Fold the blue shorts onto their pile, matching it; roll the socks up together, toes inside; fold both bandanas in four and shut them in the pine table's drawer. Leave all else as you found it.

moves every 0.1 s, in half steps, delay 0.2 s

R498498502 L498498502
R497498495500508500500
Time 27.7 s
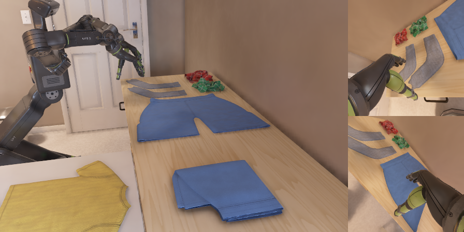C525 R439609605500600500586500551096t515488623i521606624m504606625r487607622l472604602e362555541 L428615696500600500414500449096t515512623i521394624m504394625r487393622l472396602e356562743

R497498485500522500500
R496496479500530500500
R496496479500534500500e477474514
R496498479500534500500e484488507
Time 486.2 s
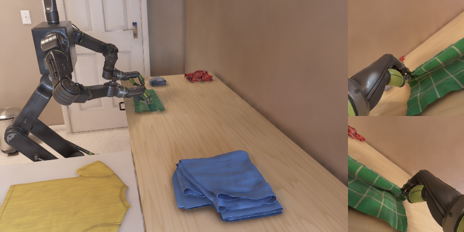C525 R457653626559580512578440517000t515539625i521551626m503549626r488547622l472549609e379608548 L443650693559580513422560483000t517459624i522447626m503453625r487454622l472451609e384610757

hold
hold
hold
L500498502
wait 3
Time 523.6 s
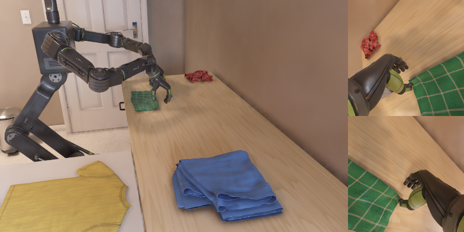C525 R473651630478597495595523520045t515517624i521576625m504577625r487577622l473579609e409602570 L464648699478597496405478479044t515483624i521424625m504424625r487423621l472421609e396591751

R520472539504476489500t500511500i500489500m500488500r500486499l500490500 L527480510500518488500t500489500i500511500m500512500r500512500l501513500
R520476541504476489500t500510500i500490500l500495500 L524484511500518488500t500491500i500510500r500505500l501505500
R520478543504476489500t500503500i500496500m500495500r500495500l500494500e516492520 L527484510500520490500t500493500i500504500m500505500r500505500l500505500
R519482545504476489500t500503500i499495500m500495500l500495500 L527484510500518490500t500498500i500504500m500504500r500504500l500503500e502490502
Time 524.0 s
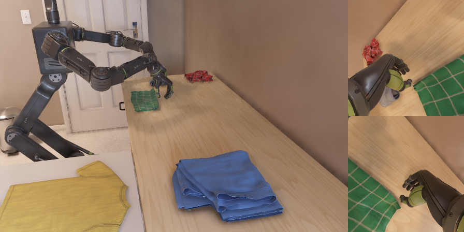C525 R477647636484599495593516534020t515529624i521565625m504564626r487562622l472567610e411602572 L469645701484599498402484489019t515471624i521436625m504436626r487436622l472435609e396590752

R521486545504474489500t500502499i499499499m500499499 L525484509499518487500t500502500i500501500m500501500e501488506
R521490547504474491500t501511496i499494498m500497498 L524486511499518487500t501495498i500504499m500502499e499496506
R519494547504476491500t500503499i500498499m500498499 L524488511498518489500t500498500i500501500m500501500
R518496551506476491500t501509497i500495499m500496499 L523490509498518491500t500494499i500503499m500502499
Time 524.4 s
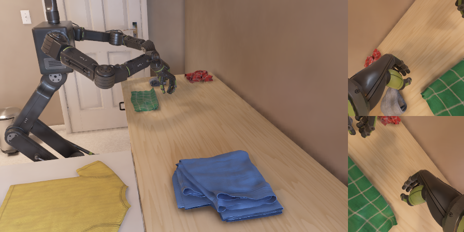C525 R482644646493600496585508551010t515534624i521559625m504560625r487559622l472562610e414601577 L475642703492600500400492503012t515467624i521441625m504440625r487441622l472439609e396588753

R518498553506474493500t502515494i500492497m500495498 L525490509498518491500t501489497i499506498m500504499
R519496555508474493500t502519492i500490496m501495498 L525490509498516491500t500503501i500499500m499500500
R521496557508476493500t499492504i500504502m500503502 L522490511498516491500t500499500i500501500m500501500
R521496557508476491500t500491503i500503501m500504502 L522490511498518489500t499506502i500496502m500498501
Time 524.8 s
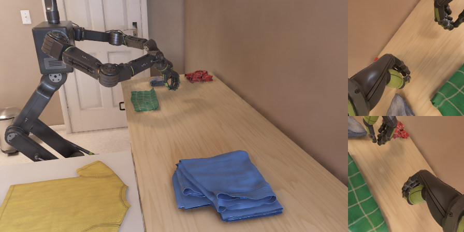C525 R487644657499600499575501567000t516545620i521554623m504555623r487559622l472561610e417601584 L481641705498600500401498516000t516458622i521446624m504443624r487441622l472439609e396588754

R518496559506474491500t500490504i500504502m500504502 L522490511498518489500i500498501
R517498557506476493500i500502501 L521492508498516491500
R509496537503486495500 L511494504
R501496513 L504498503500502498500
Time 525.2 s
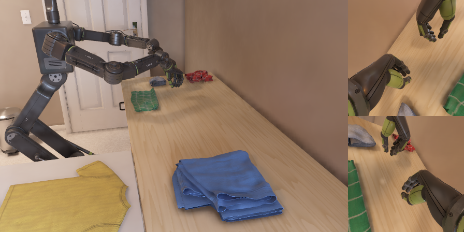C525 R492644670503600505561494579007t515537624i521558625m504558625r487559622l472561610e420601595 L487639707505600498404506529007t515464624i521442625m504442625r487441622l472439609e396588754

L498498500
hold
hold
hold
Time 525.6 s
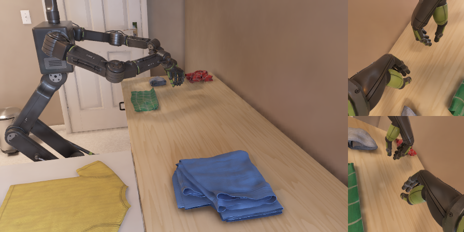C525 R493643673505600506557492582009t515535625i521559626m504558625r487559622l472561610e422601599 L488639707507600498405507531008t515464624i521442625m504442625r487441622l472439609e396589754

hold
L496498499
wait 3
B503501502
B510502509
B521505518
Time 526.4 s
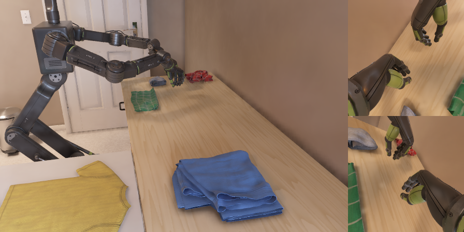C525 R493643673505600506558492581009t515535625i521559626m504558625r487559622l472561610e421601599 L488639707507600498405507531008t515464624i521442625m504442625r487441622l472439609e396589754

B531508527
R505502507500500502500 B540510534
B546512540
B548513542
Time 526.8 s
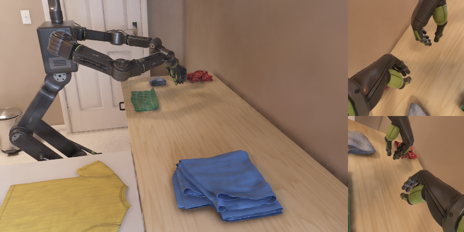C525 R499643683505600506554492584009t515535625i521559626m504558625r487559622l472561610e432601608 L493638717507600499404507526008t515464624i521442625m504442625r487441622l472439609e399589760

R495496497 B549513542
B546512540
B540510536
B532508529
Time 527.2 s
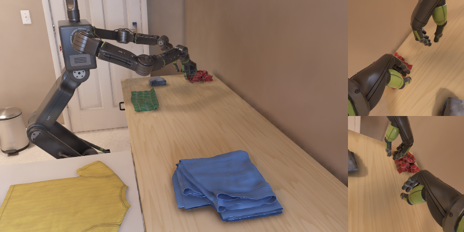C525 R515644715503600507543493590009t515535625i521559626m504558625r487559622l472561610e456601630 L504639748507600499401507514008t515464624i521442625m504442625r487441622l472439609e405589778

B524506520
B513503511
hold
hold
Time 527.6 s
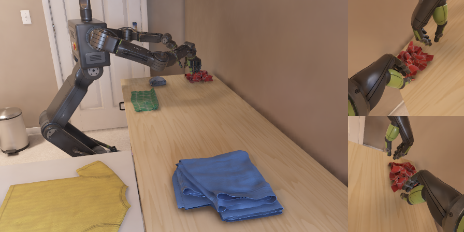C525 R523644738502600507535493593009t515535625i521559626m504558625r487559622l472561610e472601648 L509639770507600499400507505008t515464624i521442625m504442625r487441622l472439609e407589792

hold
hold
hold
hold
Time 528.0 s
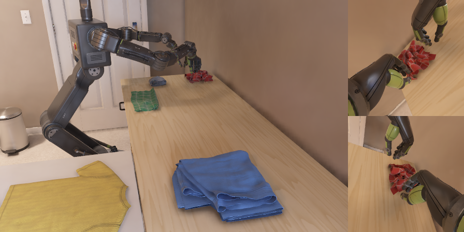C525 R522643739503600507534493594009t515535625i521559626m504558625r487559622l472561610e473601649 L509638771507600500400507505008t515464624i521442625m504442625r487441622l472439609e408589792

hold
hold
hold
hold
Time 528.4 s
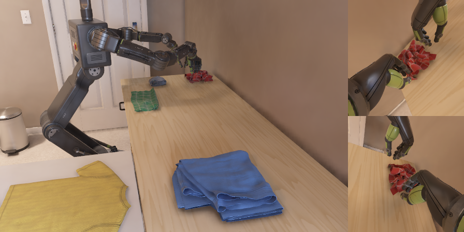C525 R523644740502600507534493594009t515535625i521559626m504558625r487559622l472561610e473601650 L509639771507600499400507505008t515464624i521442625m504442625r487441622l472439609e408589792

R498506502t500506500i500494500m500496500r500494500l500494500 L500508508t500496500i500505500m500505500r500505500l500505500
R497514505 L503518517500500498500
R497520505502500498500t500506500i500494500m500495500r500494500l500494499 L502524521t500496500i500506500m500505500r500505500l500505500
R497520505t500504499i500496499m500495500r500496499l500496499 L502524519500500498500t500496500i500505500m500504500r500505500l500504500
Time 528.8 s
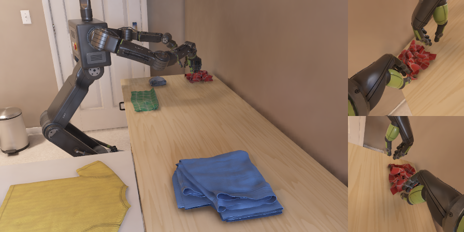C525 R523644740503600507534493594007t515536625i521558626m504558625r487558622l472560610e473601650 L510640772507600500400507505006t515464624i521443626m504443626r487442622l472440609e408589792

R495520503502500498500t500505499i500496499m500499500 L503524517499500496500t500496500i500503500m500503500l500503500
R495520505t501516494i499491496m500497498r500499500 L503524515t500495498i500504498m500502499
R497522505502500498500t502520492i499489496m500497498 L505526513500500498500t502485494i499509496m500505497
R496522507t501509497i499494498m500499500 L506524509501500496500t502484494i499509496m500505498
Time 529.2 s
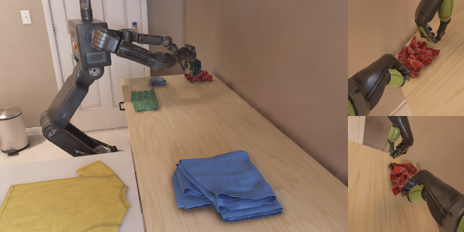C525 R523649741503600508534491594000t515541625i521552626m504552625r487551621l472553609e472604651 L511645776509600499401509505000t515459625i521448626m504449626r487449622l472446609e408592791

R497520505502500500500t501502499i500496499m500501500 L505522503t502489496i499505498m500502499
R497516505i500496499 L504518501t502496499i500501499m500500501
R497514504 L504514499t501497499i501500500
R497516505t501503499 L505516497
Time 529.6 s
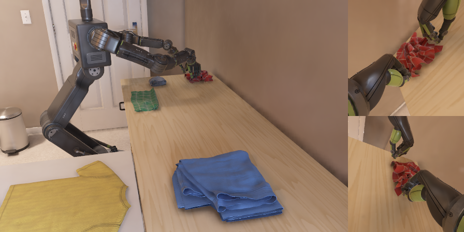C525 R522654742503599510534490593000t514544624i521553626m504552625r487551622l472553609e471606653 L513651779511599500401511505000t513458624i521451625m504451624r487449622l472447609e409595789

R499516506 L506516493t501497499i500499500
R501514506 L504516493i500499500
R501512504 L504512489t503483494i499508497m501504498r500504500l500504500
R499510504 L504510489t504470486i498515493m501508496
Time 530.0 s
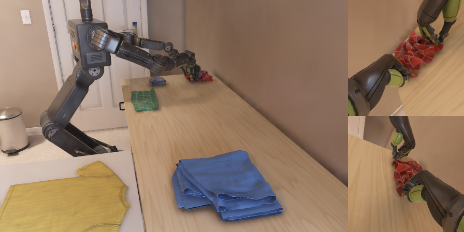C525 R522658744503599510534490594000t514543624i521552626m504553625r487551622l472553609e470607655 L514655778511599499401511505000t514460624i521451625m504451625r487449622l472447609e410597785

R498506502 L502504490t506464481i498518491m501509495
Ri500497499
Li497520490
hold
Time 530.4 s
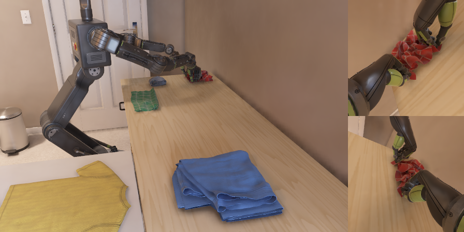C525 R523661745503599510534490594000t514543624i521552626m504553625r487551622l472553609e469608657 L516658776511599499401511505000t513455623i521451625m504451625r487453622l472451609e412598782

Lm501510494
hold
L496496499t507470483m502511494
R498496498
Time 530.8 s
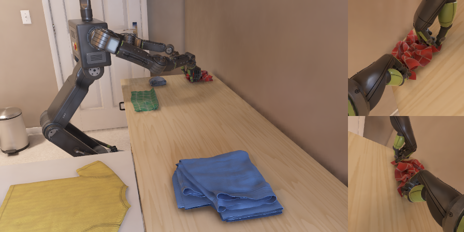C525 R523661745503599510534490593000t514543624i522552626m504553625r487551622l472553609e469608657 L516658776511599500401511505000t513453622i522451625m503450625r487453622l472451609e412598782

hold
hold
hold
R498498500
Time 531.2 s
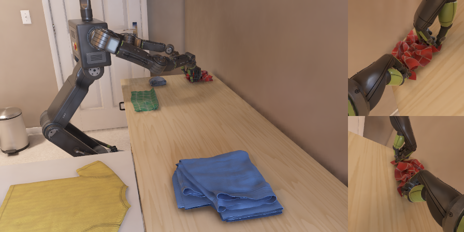C525 R523661744503599510534490593000t514543624i522552626m504553625r487551622l472553609e469608657 L516658776511599500401511505000t514452622i522452625m506450626r487453622l472451609e412598782

R498500500 L496500499
R498502500 L496502499
R496502499 L496502497
R496502501 L498502498
R498502500t502516494i499491496m500497499r500496500l501496500
R498504500t504528486i498484492m500493497 L496504499
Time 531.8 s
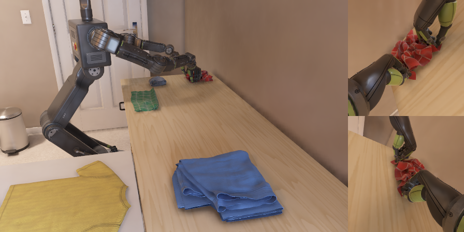C525 R523661744503599510534490593000t514543624i522552626m504553625r487551622l472553609e469608657 L516658776511599500401511505000t514452622i522452625m506450626r487453622l472451609e412598782

Rt505534481i497480490m500491496
hold
Rt507529484
Rm502492496
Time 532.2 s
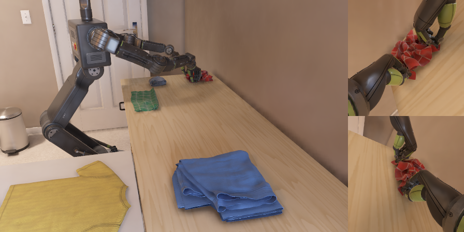C525 R523662745504599510534489593000t513549622i522551625m503552625r487547622l473549609e469608657 L516658776511599500401511505000t514452622i522452625m506450626r487453622l472451609e412599782

Rt507527484
Rt507527484
hold
R497502493 L495504497
R496504479 L487504493500502502500
R495504466m501491495 L482504490
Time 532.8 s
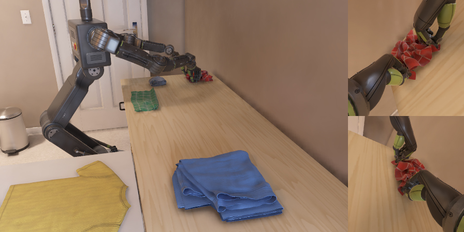C525 R523662745504599510534489593000t513550622i522551625m504553625r487547622l473549609e469608658 L516658776511599500401511505000t514452622i522452625m506450626r487453622l472451609e412599781

R492504460 L478504487
R493506458 L476504487500502500500
R494506460498502500500 L478506487
R494506462 L480506490500502502500
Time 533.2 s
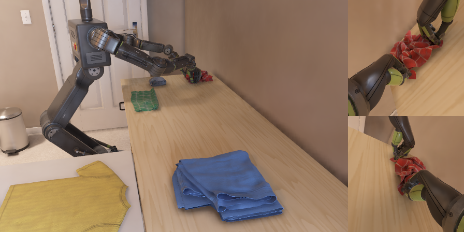C525 R522662739504599510534489593000t513551622i522551625m504553625r487547622l473549609e469610651 L513658774511599500401511506000t514452622i522452625m506450626r487453622l472451609e410599784

R494508462 L478506489500502502500
R494508460 L478506489500502502500
R493508458498502502500 L478506487500502502500
R493508458 L478506489500502502500
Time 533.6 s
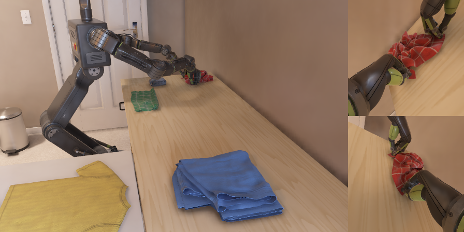C525 R522662731504599510535489593000t513551622i522551625m504553625r487547622l473549609e469611643 L510658772511599500401511507000t514452622i522452625m506450626r487453622l472451609e407600788

R492508460 L478506487500502502500
R494508460 L480506490500502502500
R492508460 L480506490
R492508460498502502500 L478508487500502502500
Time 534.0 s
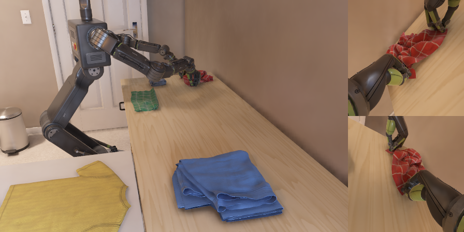C525 R521662723504599510536489593000t513551622i522551625m504553625r487547622l473549609e468612635 L506658770511599500401511509000t514452622i522452625m506450626r487453622l472451609e404601791

R493508458 L478508487
R494508460 L478506489500502502500
R494508460 L478508489
R492508460 L478508489500502502500
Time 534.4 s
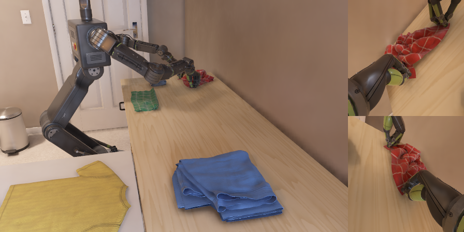C525 R520662715504599510537489592000t513551622i522551625m504553625r487547622l473549609e467612628 L502658767511599499401511510000t514452622i522452625m506450626r487453622l472451609e402601793

R492510460498502500500 L478506489500502502500
R492510460 L478506489500504502500
R492508460 L478508487
R492508460 L478508487
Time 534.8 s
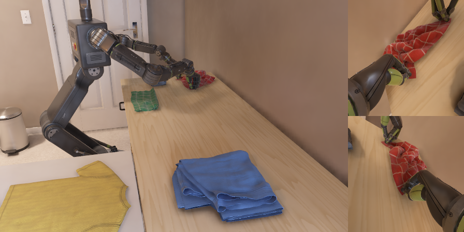C525 R519662708505599511537488592000t513551622i522551625m504553625r487547622l473549609e465612621 L499658765510599499401510512000t514452622i522452625m506450626r487453622l472451609e400602795

R494510460 L478508489500502502500
R493510464498502502500 L482508490
L487508495
hold
